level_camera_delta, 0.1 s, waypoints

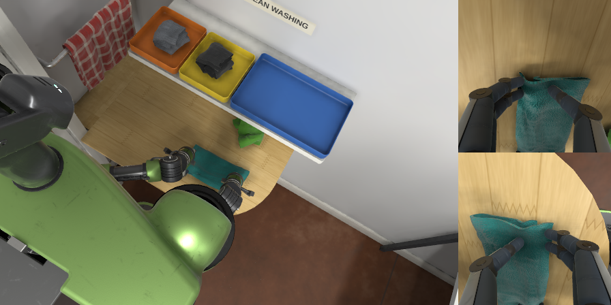R 151 1262 336, 5 99 13, -34 14 -93, 33, tips 0 -26 146, 12 24 146, -12 24 146. L -29 1262 430, 7 99 12, 47 -14 87, 38, tips 0 30 146, 12 -25 146, -12 -24 147. Base. Camera 1284, 11 93 36, 99 -11 0

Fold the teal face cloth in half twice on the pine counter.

R498502494500500500484t500509497i500492499m500492499 L496502496500500500463t500478493i500515496m500515495 B500500500
